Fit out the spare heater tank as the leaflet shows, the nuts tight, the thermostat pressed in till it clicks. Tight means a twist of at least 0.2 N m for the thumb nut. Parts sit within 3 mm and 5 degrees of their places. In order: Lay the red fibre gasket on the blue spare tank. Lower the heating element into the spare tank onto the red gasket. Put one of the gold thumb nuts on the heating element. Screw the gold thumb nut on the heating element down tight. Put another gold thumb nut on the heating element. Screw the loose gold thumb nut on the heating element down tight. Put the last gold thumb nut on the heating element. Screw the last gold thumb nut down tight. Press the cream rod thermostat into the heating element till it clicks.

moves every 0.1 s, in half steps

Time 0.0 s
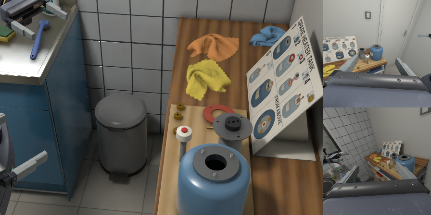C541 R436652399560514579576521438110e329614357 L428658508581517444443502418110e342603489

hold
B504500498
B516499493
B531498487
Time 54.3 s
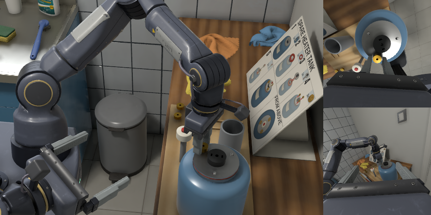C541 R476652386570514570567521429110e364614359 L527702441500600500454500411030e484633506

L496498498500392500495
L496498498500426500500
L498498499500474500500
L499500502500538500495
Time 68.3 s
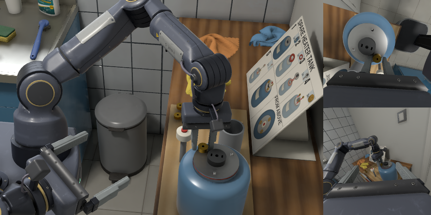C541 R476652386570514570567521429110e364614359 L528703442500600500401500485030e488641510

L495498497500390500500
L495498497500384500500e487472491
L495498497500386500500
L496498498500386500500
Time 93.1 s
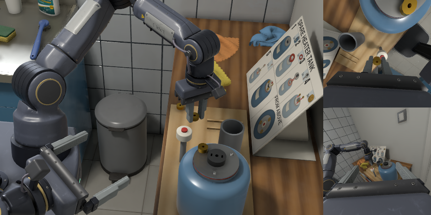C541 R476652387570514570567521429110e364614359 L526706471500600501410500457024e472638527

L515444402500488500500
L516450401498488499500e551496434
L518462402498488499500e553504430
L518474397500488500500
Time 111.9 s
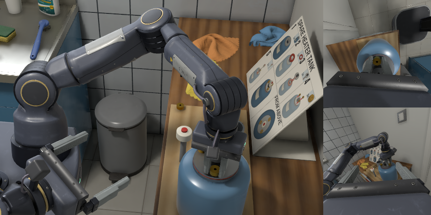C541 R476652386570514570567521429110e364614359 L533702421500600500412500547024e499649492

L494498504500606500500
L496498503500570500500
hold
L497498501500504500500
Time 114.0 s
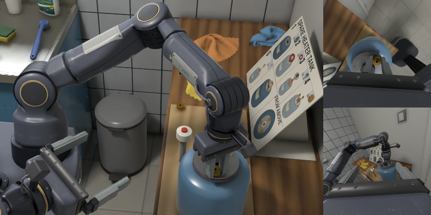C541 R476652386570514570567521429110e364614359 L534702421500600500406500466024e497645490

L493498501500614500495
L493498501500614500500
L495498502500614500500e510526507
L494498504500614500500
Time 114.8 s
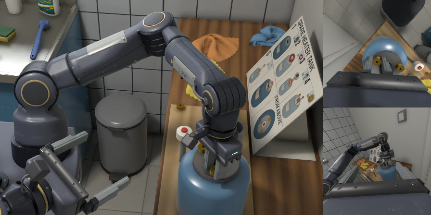C541 R476652386570514570567521429110e364614359 L533702422500600500446500584033e500652492

L501498498500412500500
L503500499500390500500
L503500499500386500500e495488497
L502498501498386499500
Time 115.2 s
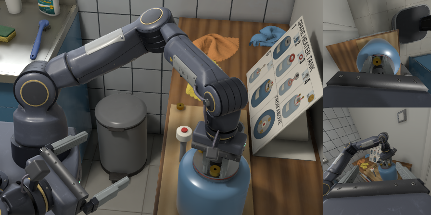C541 R476652386570514570567521429110e364614359 L533702421500600500404500529030e499648491

L502498501498386499500
L502498501500386500500
L502498501500392500495
L499498502500430500500
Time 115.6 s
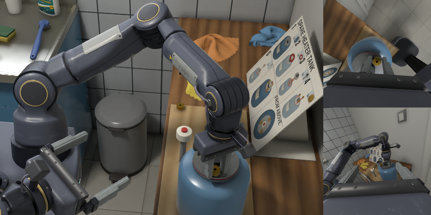C541 R476652386570514570567521429110e364614359 L534702421500600500414500450030e497644490

L499498502500474500500
L497498501500538500500
L496500500500586500500
L494500499500610500500e510526507
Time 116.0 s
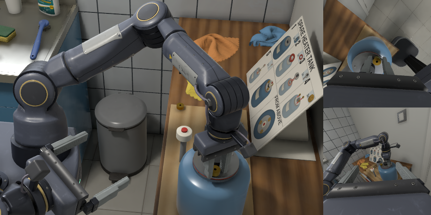C541 R476652386570514570567521429110e364614359 L534702421500600500406500465030e497644490

L493500501500616500500
L493498501500612500495
L495498502500612500500
L494498504500614500495
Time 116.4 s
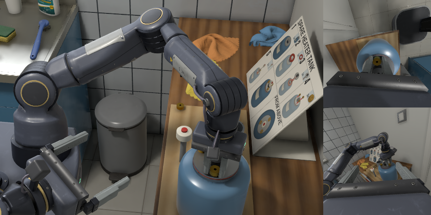C541 R476652386570514570567521429110e364614359 L533703421500600500411500546025e499649492

L494498504500608500510e508522506
L495498502500572500505
L497498501500524500500
L498498499500462500500
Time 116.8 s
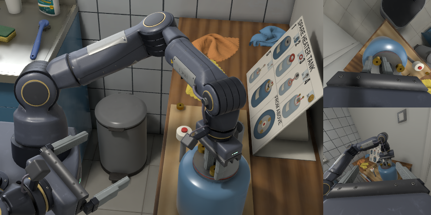C541 R476652386570514570567521429110e364614359 L533703422500600500446500584034e500652492

L501498498500412500500
L503498499500390500500
L503498499498388499500
L503498499498384499500e495486497
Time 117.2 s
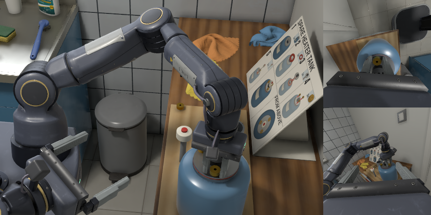C541 R476652386570514570567521429110e364614359 L533702421500600500404500529030e498648491

L502500501500384500500
L502500501500386500500
L501498503500392500495
L499498502500430500500
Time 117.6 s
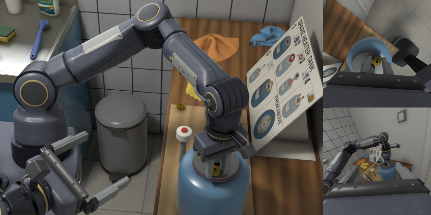C541 R476652386570514570567521429110e364614359 L534702421500600500414500449030e497644490

L499498502500474500500
L497498501500536500500
L496498500500586500500
L494498499500612500495e510526507
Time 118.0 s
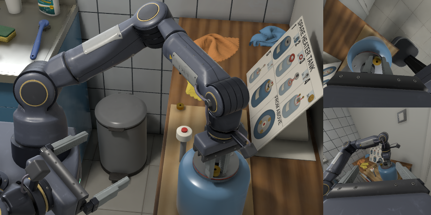C541 R476652386570514570567521429110e364614359 L534702421500600500406500465025e497645490

L494498499498616499500
L493498501500614500500
L493498501500614500500
L495498502500614500500
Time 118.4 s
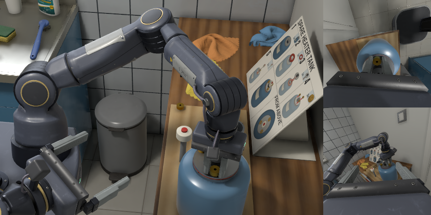C541 R476652386570514570567521429110e364614359 L533702421500600500411500546025e499649492

L494498504500608500510
L495498502500572500505
L497498501499526502500
L498498499499464502500e501502498
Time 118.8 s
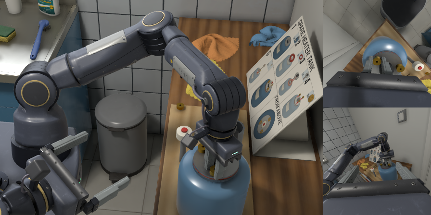C541 R476652386570514570567521429110e364614359 L533703422500600500446500584025e499651492

L499498497500414500500
L501500498500390500500
L503498499500384500500
L504498502500384500500e496486496
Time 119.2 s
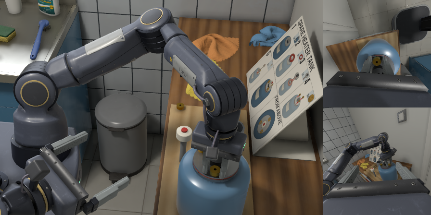C541 R476652386570514570567521429110e364614359 L533702421500600500404500529030e498648491

L504498502500386500500
L502500501500386500500
L501498503500390500495
L501498503500428500500
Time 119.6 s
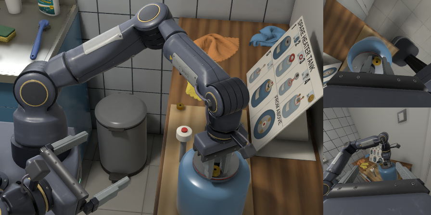C541 R476652386570514570567521429110e364614359 L534703421500600500414500449030e497644490

L499498502500476500500
L498500499501538498495
L496500498499586497500
L494500499498610499500
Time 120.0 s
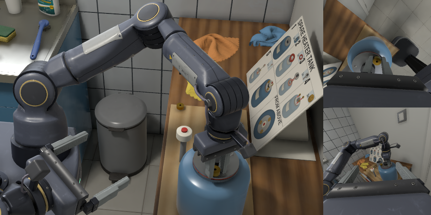C541 R476652386570514570567521429110e364614359 L534702421500600500406500465025e497645490

L494500499500614500500e511526505
L493500501500618500500
L493500501500614500500
L495498502500616500500
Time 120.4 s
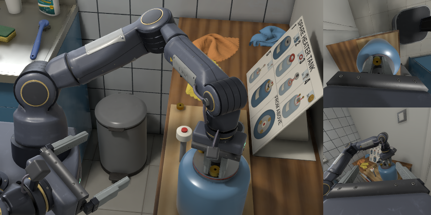C541 R476652386570514570567521429110e364614359 L533703421500600500412501547025e499649492

L494498504500606500500
L495498502500570500500
hold
L497498501500504500500
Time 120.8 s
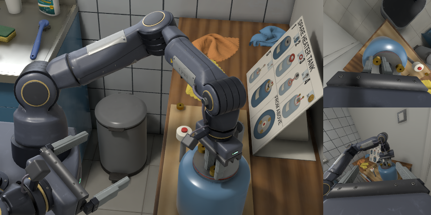C541 R476652386570514570567521429110e364614359 L533703422500600500445501584025e499651492

hold
hold
L497498501500504500510
L497498501500498500505
